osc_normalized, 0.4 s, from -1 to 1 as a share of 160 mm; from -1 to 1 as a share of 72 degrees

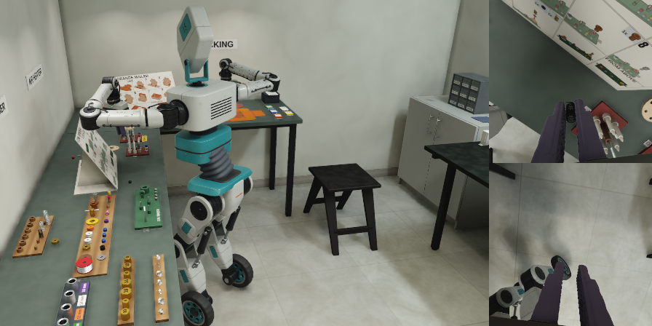R 242 -497 182, -6 6 -100, -70 -71 0, 19. L 441 151 180, 1 -16 -99, 100 7 -1, 14. Base. Camera -1164 1577 899, 48 -78 -39, -85 -53 1

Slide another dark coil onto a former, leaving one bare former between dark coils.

[0.000, 0.000, 0.000, 0.000, 0.000, 0.000, 0.70, 0.361, -0.472, -0.043, 0.000, 0.002, -0.168, 0.81, 0.000, 0.000, 0.000]
